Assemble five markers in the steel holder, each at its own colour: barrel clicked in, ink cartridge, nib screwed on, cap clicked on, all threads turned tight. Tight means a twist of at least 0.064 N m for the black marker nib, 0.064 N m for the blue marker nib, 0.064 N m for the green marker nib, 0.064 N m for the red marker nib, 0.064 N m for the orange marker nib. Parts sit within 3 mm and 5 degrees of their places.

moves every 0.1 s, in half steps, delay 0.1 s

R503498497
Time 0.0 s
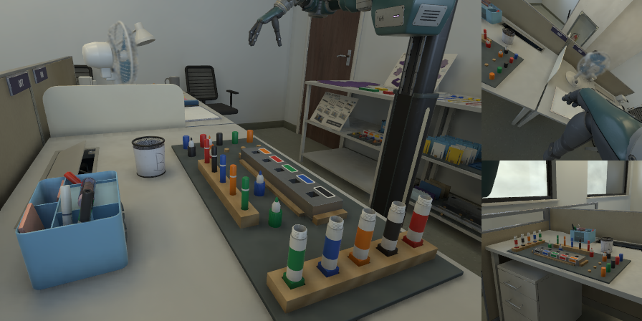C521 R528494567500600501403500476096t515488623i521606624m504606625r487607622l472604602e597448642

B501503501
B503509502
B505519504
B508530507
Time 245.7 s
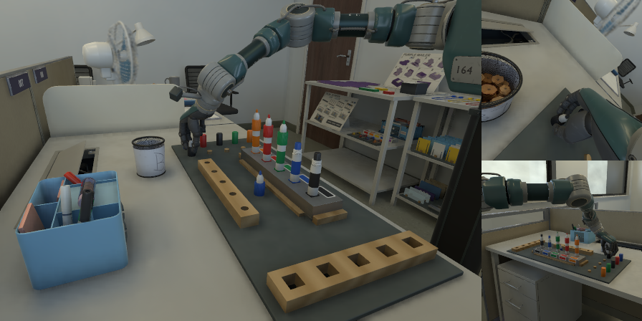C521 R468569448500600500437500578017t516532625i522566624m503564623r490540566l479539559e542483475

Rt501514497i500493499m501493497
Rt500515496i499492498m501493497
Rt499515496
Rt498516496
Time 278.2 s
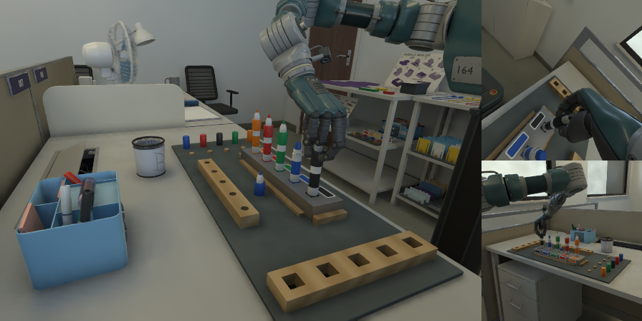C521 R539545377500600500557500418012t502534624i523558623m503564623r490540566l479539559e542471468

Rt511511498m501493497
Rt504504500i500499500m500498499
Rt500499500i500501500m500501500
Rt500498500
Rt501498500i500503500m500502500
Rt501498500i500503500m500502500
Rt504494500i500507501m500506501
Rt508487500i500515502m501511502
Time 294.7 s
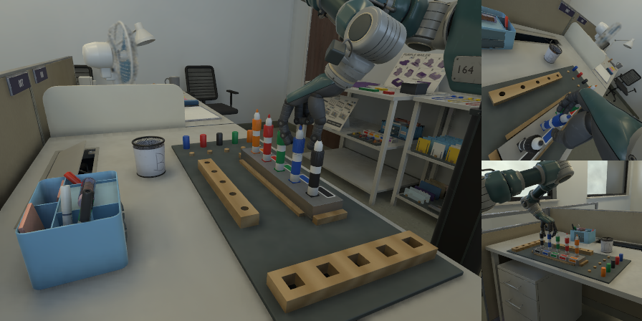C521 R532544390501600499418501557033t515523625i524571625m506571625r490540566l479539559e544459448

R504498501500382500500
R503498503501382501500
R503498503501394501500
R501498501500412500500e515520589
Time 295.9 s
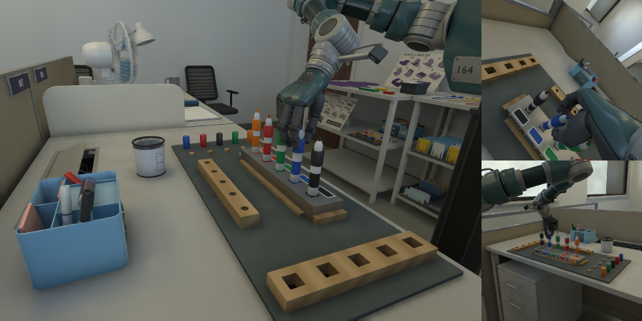C521 R533543390500600500424500435028t515526625i523569626m505569626r490540566l479539559e547461482

Rt502512498i500492498m499492497
Rt502514497i500494498m500493497
Rt501515497i499494499m500493497
Rt500515496i499494498m500493496
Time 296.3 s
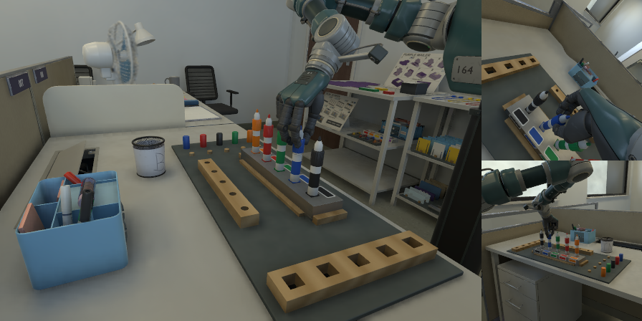C521 R533543390500600500424500435016t516532625i523563624m504563623r490540566l479539559e547461482

Rt499515496
Rt499516496
Rt499516496
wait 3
R501500499500528500500
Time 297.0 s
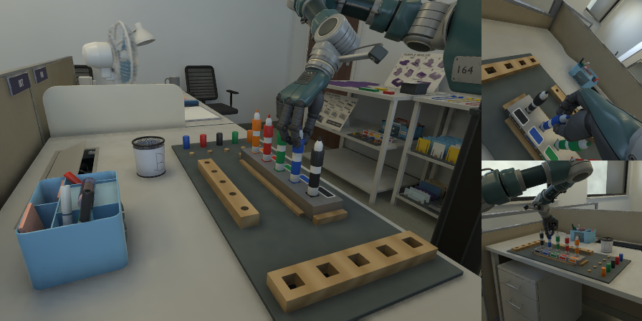C521 R533543390500600500424500435015t515533626i522564624m503563623r490540566l479539559e547461482

R503500497500558500500
R504500496500586500500
R503500497500604500500e481500401
R503500497501614501500
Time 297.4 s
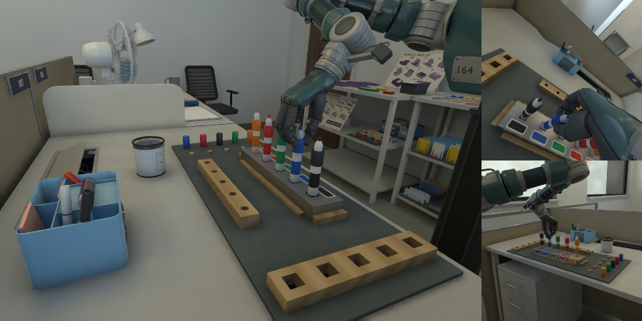C521 R533543390501600500403501475016t514533626i522564624m503564623r490540566l479539559e545461474

R503500497501614501500
R501500499501614501500
R501500501501616501500e496524419
R503500500501616501500e505506422
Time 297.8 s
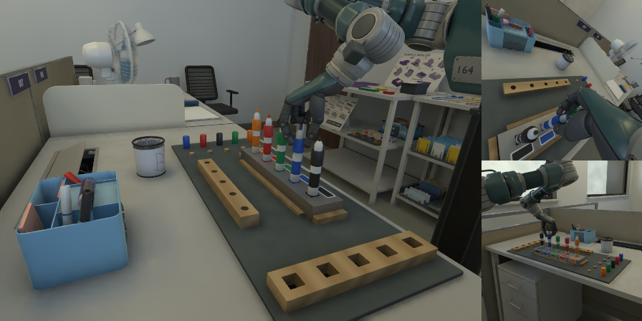C521 R533543390501600500416501554016t514533626i522564624m503564623r490540566l479539559e542463453

R503500500500614500500e513484428
R501500499500614500500e512492443
R500500500500616500500
R501500501500614500500
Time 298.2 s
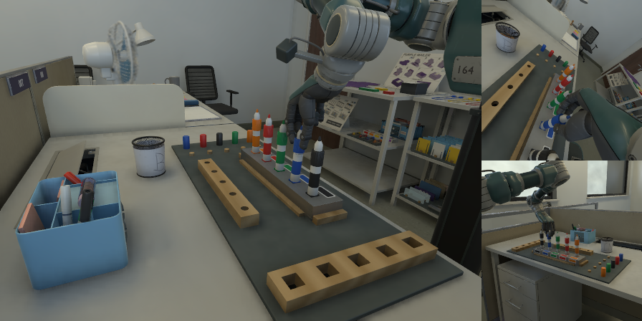C521 R532544390500600500484500599015t514533626i522564624m503564623r490540566l479539559e544463439

R503500503500614500500
R503500503500614500500
R503500503499614499500e490522527
R504500501499614499500
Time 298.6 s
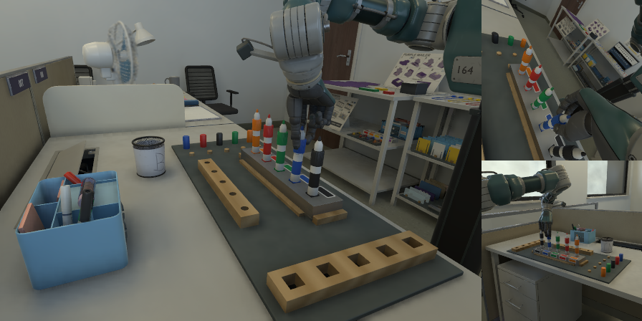C521 R532544391500600500562500579016t514533626i522564624m503564623r490540566l479539559e542469439

R504500501500614500500
R504500501500614500500
R504500501500614500500
R504500501499614499500
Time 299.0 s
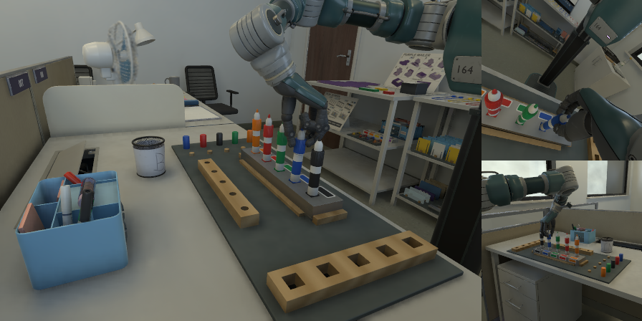C521 R532544391500600500600500508016t514533626i522564624m503564623r490540566l479539559e541472451

R504500501499614499500
R504500501500614500500
R504500501500612500500
R504500499499596501500
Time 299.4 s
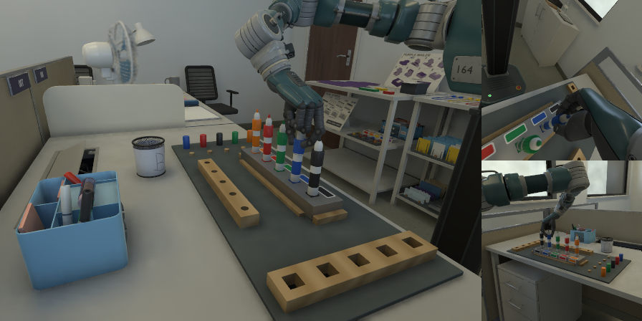C521 R532544392500600501574501432016t514533626i522564624m503564623r490540566l479539559e542470472

R504500499497574500500
R503500497497542500500
R501500499500516500500
hold
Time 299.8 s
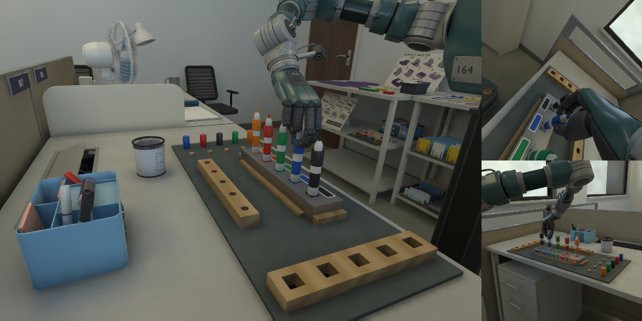C521 R533544391500600500537500407016t514533626i522564624m503564623r490540566l479539559e546465483

hold
Rt500512497i499495499m501494498
Rt500504499i500498499m500498499
Rt500499500i500501500m500501500
R503500500500496500500t500499500i500501500m500501500
R501500499500474500500t500498500i500502500m500502500
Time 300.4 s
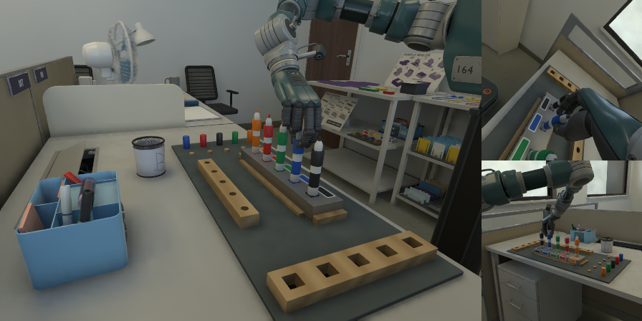C521 R533544391500600500537500407018t514532626i522565624m503565623r490540566l479539559e546465482

R501500499500444500500t500498500i500502500m500502500
R503500497500414500500t500494499i500506500m500506500
R503498497500396500500t501490499i501508501m501508502
R501498496500388500500t501492499i501506501m502506502
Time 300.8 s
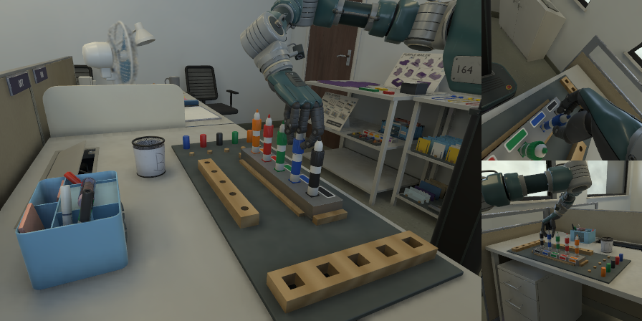C521 R532544392500600500574500433027t514528625i522569624m503570623r490540566l479539559e544470477

R501498496500386500500t501496500i501502501m503502502e484514392
R504500496500384500500t500500499i501498500m502499500
R504498496501384501500i500497500m501497500
R503498497501384501500i500498500
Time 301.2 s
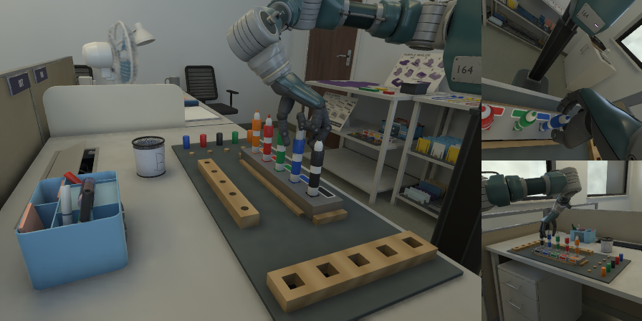C521 R532544391501600499600500509035t515522624i524572625m506573625r490540566l479539559e540473457

R503498497501384501500
R503500497503386503500e510484436
R501498496503386503500e516458442
R501498496503384503500
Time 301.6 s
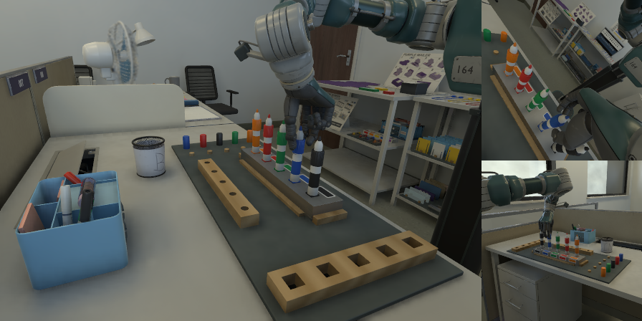C521 R532544391501600499561500579033t515523624i524571625m506571625r490540566l479539559e541472442

R503498497501384501500e513458479
R504500499501386501500
R503498500501386501500
R504498499500386500500
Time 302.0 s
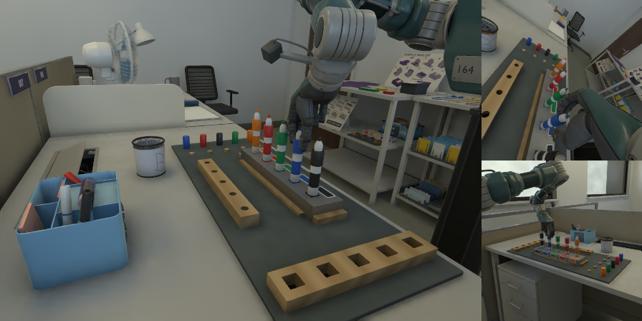C521 R532544390500600500483500598033t515523624i524571625m506571625r490540566l479539559e544463437

R504498499500386500500
R504498499501386501500
R503500500501386501500
R503500500500386500500
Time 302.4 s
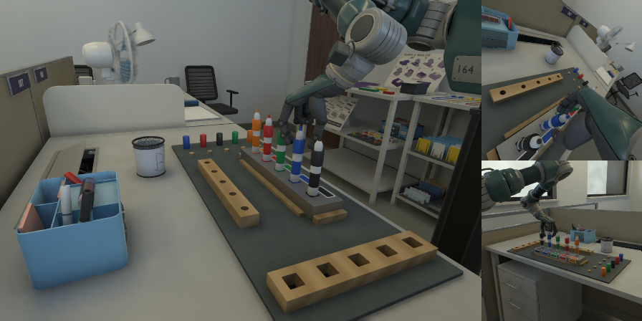C521 R533544390500600500416500554033t515523624i524571625m506571625r490540566l479539559e544457446

R503498500501386499500
R504498501500386500500
R504500501500390500500e508532622
R501498501500406500500e509544609
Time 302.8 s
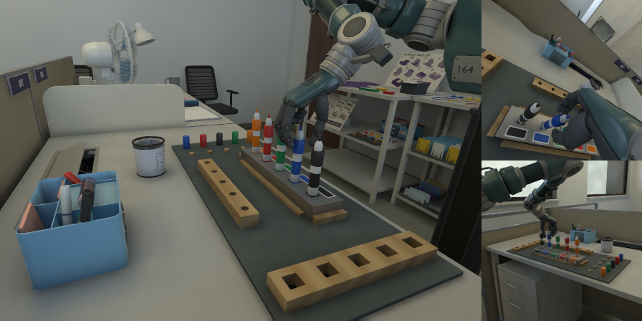C521 R534544390501600501403501474033t515523624i524571625m506571625r490540566l479539559e545455465

R499498501499426501500
R499498499499458501500
R500498500500484500500
R501500499
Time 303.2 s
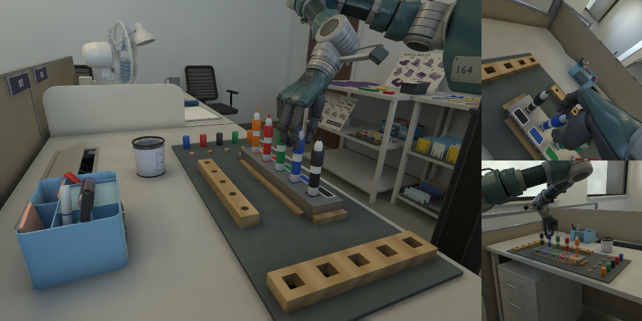C521 R533543390500600500424500435033t515523624i524571625m506571625r490540566l479539559e547460481

hold
hold
hold
Rt501507501i498497501m498496501
Rt500508501i499493499m498492498
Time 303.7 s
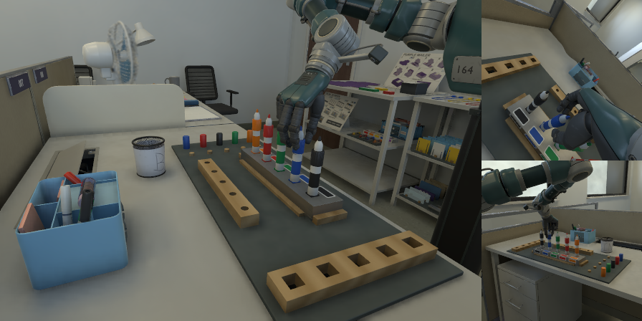C521 R533544390500600500424500435033t515523624i524571625m506571625r490540566l479539559e547460481

Rt501509500i499492498
Rt501511499i500492498m500492497
Rt502511499i499493498m500493497
Rt501513498i499492498m500493497
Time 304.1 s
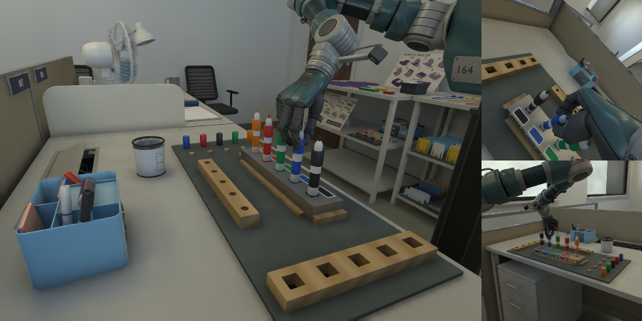C521 R533544390500600500424500435017t515531625i522564624m504563623r490540566l479539559e547460481

Rt501515496m500493496
Rt500515496
Rt499515496m501493497
Rt499515496
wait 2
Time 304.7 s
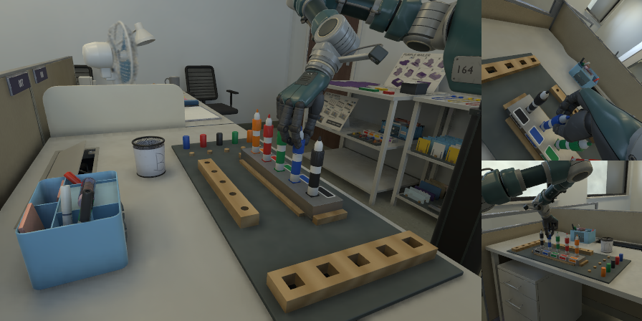C521 R533544390500600501424501435015t515532626i522563624m504563623r490540566l479539559e547460481

R501500499500528500500
R501500499500558500500
R501500496499586501500
R501500496499604501500e481500404
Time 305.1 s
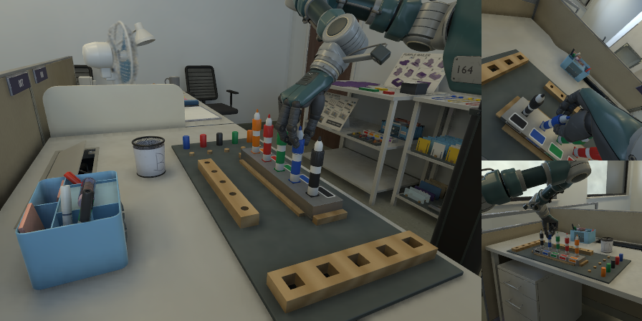C521 R533544391501600500409501458015t513532626i522563624m504563623r490540566l479539559e546461477

R501500496501612501500
R503500497501614501500
R501500499501614501500
R500500500500614500500e498520418
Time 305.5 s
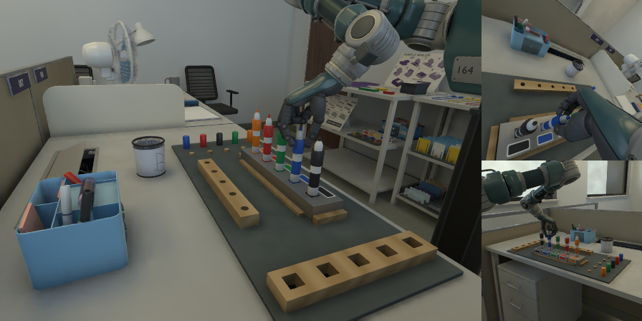C521 R533544390500600500407500535015t513532626i522563624m504563623r490540566l479539559e542462457

R501500501500614500500e505506425
R503500500500614500500e510492431
R501500499500614500500e510496442
R500500500500614500500
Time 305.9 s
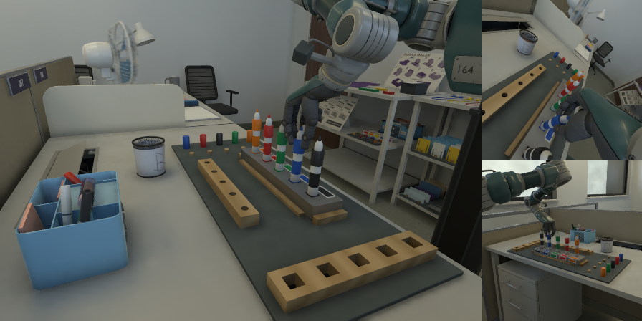C521 R532544390500600500463500593015t513532626i522563624m504563623r490540566l479539559e543463442

R501500501500614500500
R501500501500614500500
R503500503500614500500e493526513
R504500501500614500500
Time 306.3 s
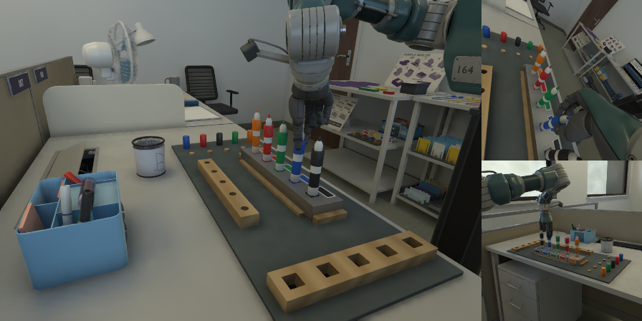C521 R532544391500600500543500590015t513532626i522563624m504563623r490540566l479539559e543468438

R504500501500612500500
R503500503499612499500
R503500503499614499500
R504500501500614500500
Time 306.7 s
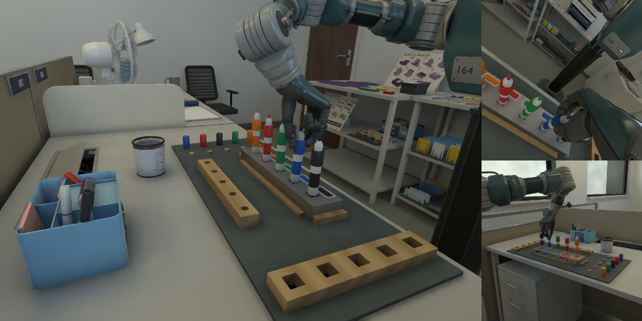C521 R532544391500600500595500530015t513532626i522563624m504563623r490540566l479539559e541471447

R504500501500614500500
R504500501500614500500
R504500501500614500500
R506500500499610501500
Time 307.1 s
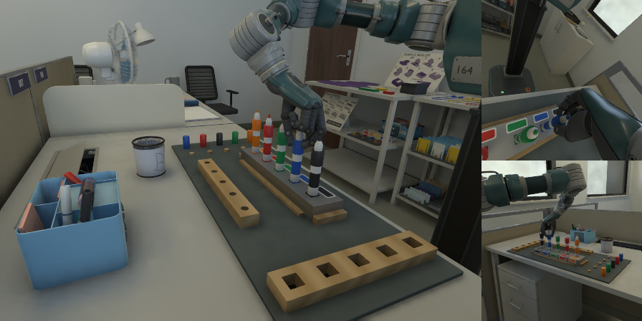C521 R532544392500600501587500450015t513532626i522563624m504563623r490540566l479539559e541471466

R504500499499594501500
R504500499499574501500
R504500499499542501500
R503500500499516501500
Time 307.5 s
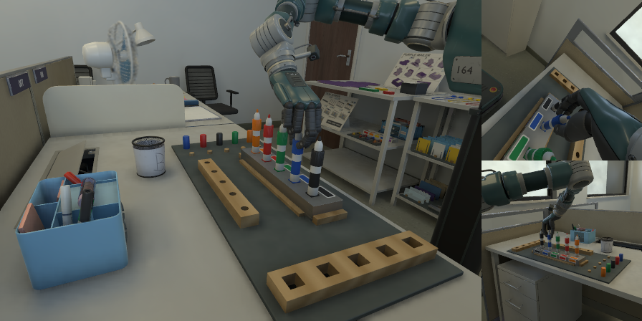C521 R533544391500600500541500409015t513532626i522563624m504563623r490540566l479539559e546466481

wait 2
Rt501511497i499495498m500494497
Rt500504499i500498499m500498499
Rt500499500i500501500m500501500
R501498499500496500500t500499500i500501500m500501500
R501500499500472500500t500498500i500502500m500502500
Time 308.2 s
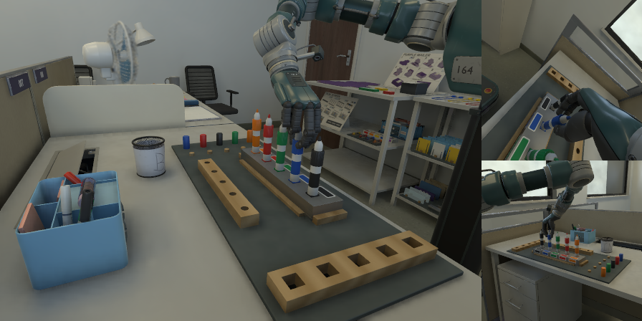C521 R533544392500600500539500408017t512531626i522563624m504564623r490540566l479539559e546465482

R503500497500444500500t500498500i500502500m500502500
R503500497501416499500t501494499i500506500m500506500
R503498497500396500500t502491499i501508501m501508501e475526415
R503498497500388500500t502493499m502507502
